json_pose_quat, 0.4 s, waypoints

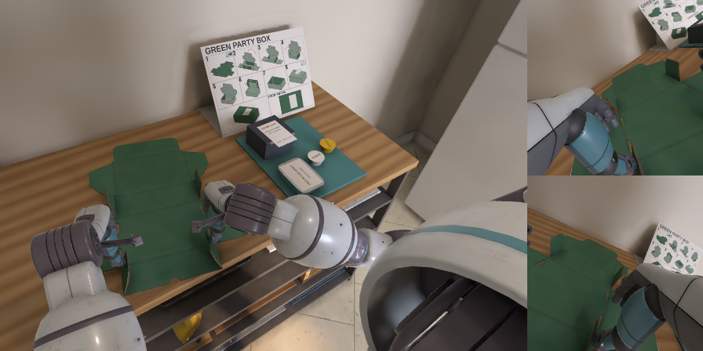R 537 162 937, 13 4 -99, 94 -31 12, 62, tips 34 14 154, 30 96 155, 6 96 154. L 599 398 936, 9 -10 -99, -97 19 -11, 61, tips 33 -15 154, 30 -96 154, 6 -96 154. Base. Camera 64 425 1650, 54 -46 -71, -57 -82 9
{"right": {"position": [0.537, 0.162, 0.937], "rotation": [0.024, 0.806, 0.588, 0.065], "gripper": 0.062, "thumb": [0.034, 0.014, 0.154], "index": [0.030, 0.096, 0.155], "middle": [0.006, 0.096, 0.154]}, "left": {"position": [0.599, 0.398, 0.936], "rotation": [0.003, -0.631, 0.773, -0.070], "gripper": 0.061, "thumb": [0.033, -0.015, 0.154], "index": [0.030, -0.096, 0.154], "middle": [0.006, -0.096, 0.154]}, "base": [0.000, 0.000, 0.000]}

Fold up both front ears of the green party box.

{"right": {"position": [0.544, 0.193, 0.915], "rotation": [-0.001, 0.740, 0.662, 0.118], "gripper": 0.059, "thumb": [0.030, 0.018, 0.154]}, "left": {"position": [0.589, 0.365, 0.915], "rotation": [-0.031, -0.548, 0.828, -0.116], "gripper": 0.058, "thumb": [0.030, -0.018, 0.154]}}
